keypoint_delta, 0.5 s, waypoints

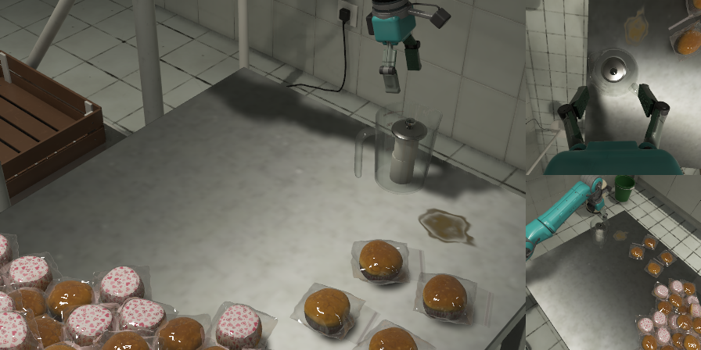R 256 863 1350, 23 96 -15, -53 0 -85, 79. Camera 1093, 0 63 78, 100 0 0

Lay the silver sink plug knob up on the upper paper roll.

done
